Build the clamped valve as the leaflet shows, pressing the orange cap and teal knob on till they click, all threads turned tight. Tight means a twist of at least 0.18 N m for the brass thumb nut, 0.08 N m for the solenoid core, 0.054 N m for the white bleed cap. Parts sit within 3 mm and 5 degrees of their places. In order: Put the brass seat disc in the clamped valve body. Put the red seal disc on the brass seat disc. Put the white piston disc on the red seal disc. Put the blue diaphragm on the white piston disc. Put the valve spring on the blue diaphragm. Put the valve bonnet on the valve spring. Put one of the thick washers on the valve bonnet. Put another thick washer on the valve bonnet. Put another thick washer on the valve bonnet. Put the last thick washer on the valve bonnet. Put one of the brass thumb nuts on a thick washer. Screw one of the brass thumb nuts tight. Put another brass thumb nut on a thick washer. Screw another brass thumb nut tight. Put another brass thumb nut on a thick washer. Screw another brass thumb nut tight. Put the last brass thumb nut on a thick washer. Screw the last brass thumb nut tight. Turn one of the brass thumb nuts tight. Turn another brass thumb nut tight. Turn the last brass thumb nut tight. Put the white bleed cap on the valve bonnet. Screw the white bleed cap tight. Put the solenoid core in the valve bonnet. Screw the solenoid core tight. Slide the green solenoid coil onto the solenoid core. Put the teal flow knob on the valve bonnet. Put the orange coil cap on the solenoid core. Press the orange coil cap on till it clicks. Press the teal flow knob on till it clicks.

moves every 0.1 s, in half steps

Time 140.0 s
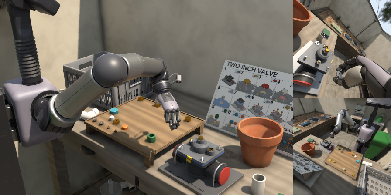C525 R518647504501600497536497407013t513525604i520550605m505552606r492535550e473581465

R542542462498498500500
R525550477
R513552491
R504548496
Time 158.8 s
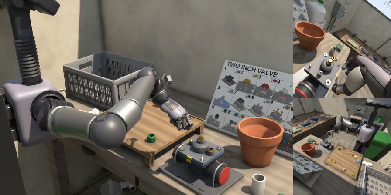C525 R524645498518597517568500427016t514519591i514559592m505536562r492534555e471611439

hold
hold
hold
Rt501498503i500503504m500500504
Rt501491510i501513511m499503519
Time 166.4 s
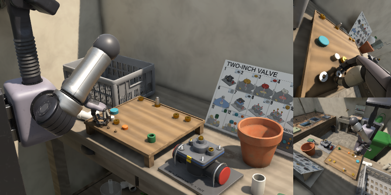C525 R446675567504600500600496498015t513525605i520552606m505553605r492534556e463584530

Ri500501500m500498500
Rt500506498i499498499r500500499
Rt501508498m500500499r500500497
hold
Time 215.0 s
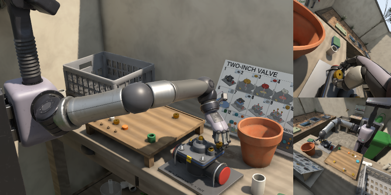C525 R556662497499600500545500411027t513519605i520559605m505559605r492534552e489604469

R496498504502358498500e450526373
R496498504502358498500r500500501
R496498502500358498500r500500502
R496496502500362498500t500504500i500496500m501497500r500500504
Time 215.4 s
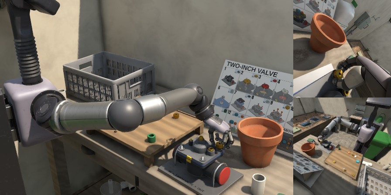C525 R556663497499600501594501466027t513519604i520559605m505559605r492534553e481608451

R498496502500398496500t500505500i500494500m501495500
R498496502500446496500t500505500
R498498502500512498500t500502499i500498499m500500499
R498498504500568500500t501509497i499496498m500498498r500500498
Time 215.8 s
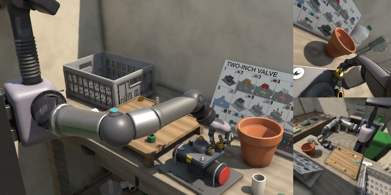C525 R556662497500600501600500505021t513522605i520556606m506556605r492534556e477613444

R498498504498608502500t501516495i498492497m499494497
R498498504498630500500t502518494i498490497m499491497r500500497e549454591
R500498502498640500500
R500496502498642498500i499490497r500500498
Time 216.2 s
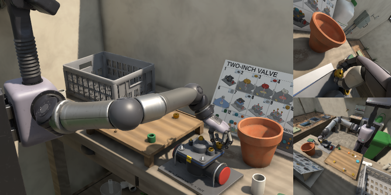C525 R556663498499600501585501447018t512524604i520555605m505555604r492534553e483606456

R500496500498642498500r500500498
R498496502498642498500t503518494r500500498
R498496502498642500500
R498498502498638500500t503515495i499494498m500495498r500500498
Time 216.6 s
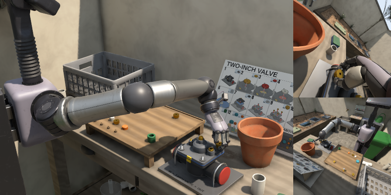C525 R556663498499600501525501403018t511523604i520554605m505555604r492534551e490605475

R498498502500606500500t501506499i499498500m500498500r500501500
Rt500499500i500501500m500501500r500500501
R496496502500494498500t501498500i500502500m500501500
R496498500500432498500t501497500i500503500m500502500
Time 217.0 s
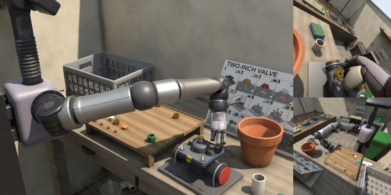C525 R556663498500600501482500402021t511522604i520556605m505557605r492534551e493610487

R496496500500388498500i500502500
R494498500500368500500m500501499
R494498502500360500500e460488371
R494498504500358500500
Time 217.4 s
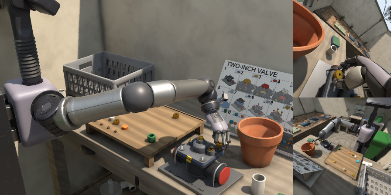C525 R556663497500600500543500410026t512520604i520558605m505558604r492534551e489604470

R496498504500358498500
R496498504500358498500
R494498502500358498500
R496496502500360498500t501502500i500498500m501500501r500500504
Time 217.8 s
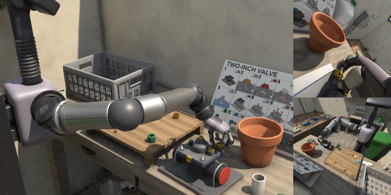C525 R556663497499600500593501464025t512520604i520558605m505558604r492534551e481608451

R498496502500394498500t501504500i500496500m501497501
R498496502500440496500
R498498502500506498500t501504500i499501500m500496500
R498498504500564500500t500501500i499498500m500499500
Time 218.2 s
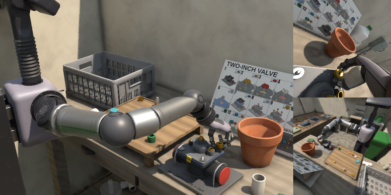C525 R556662497500600501600500506021t512522604i520557605m506556605r492534555e477613444

R498498504500606502500t501509498i499494499m500496499r500500499
R500498504498628500500t502515496i499490498m499493497r500500497e547454587
R500498502498638500500
R498498502498642500500t502515496m499492497
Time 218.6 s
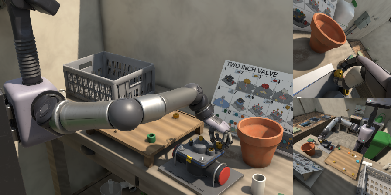C525 R556663498499600501586501449018t512524604i520555605m505555605r492534553e483606455

R498498502498642498500t502517495i499491497m500491497r500500498
R498498502498642500500r500500498
R498498502498642500500t502519494i498491497r500500498
R498498502498640500500t502517495i498492498m500493498r500500498
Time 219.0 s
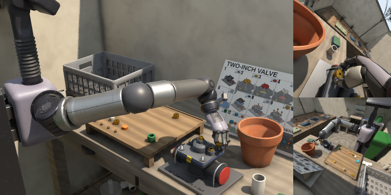C525 R556663497499600501526501404018t511523604i521554605m505555605r492534551e490605475

R498498504498610500500t501507498i499497499m500497499r499500500
Rt501500500i501501500m500501500r500500501
R496498502500500498500t501498500i501502500m500501500
R496498500500438498500t501496500i500503500m500502499
